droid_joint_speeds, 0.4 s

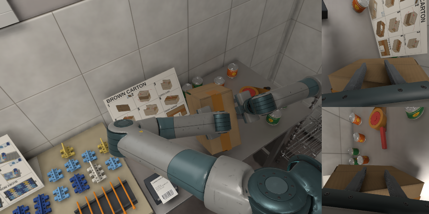R joints 60 20 -88 118 23 -96 -2, 583 -2 211, 61 5 -79, -79 -6 -61, 60. L joints 74 41 -107 130 24 -86 15, 567 179 212, 62 5 -78, 78 7 62, 61. Torso joints 871. Base. Camera -10 443 1077, 64 -12 -76, -29 -95 -10

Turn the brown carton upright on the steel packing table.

[-0.23, -0.01, -0.44, -0.06, -1.12, -0.01, 0.27, 0.53, -0.35, -0.13, -0.37, -0.10, -1.18, -0.33, 0.27, 0.53, -0.001, 0.000, 0.000, 0.000]
